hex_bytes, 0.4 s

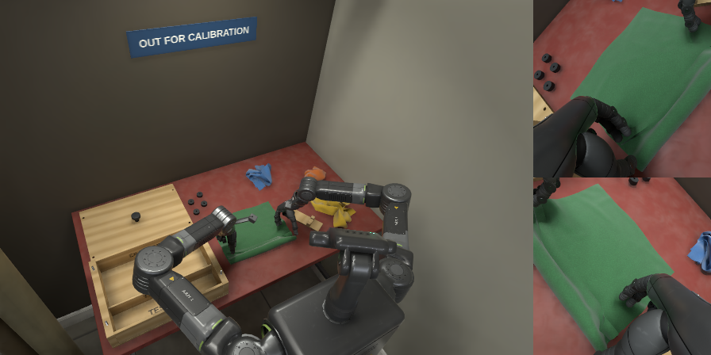R 182 1113 873, 18 93 -31, -72 34 60, 87, tips 32 -10 123, 22 93 126, 4 92 129, -12 43 80, -22 40 71. L -34 1113 754, 16 93 -32, 13 -34 -93, 24, tips 15 -27 124, 24 -67 125, 7 -67 125, -10 -40 66, -21 -39 59. Base. Camera 2026, 6 69 72, 100 -9 0

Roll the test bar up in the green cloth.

7FB8028048008008000008457F37F08008737E47FF8737F480081C8427FF81D832800800800800800800BF0800800800800800800800800800800800800800800800800800800
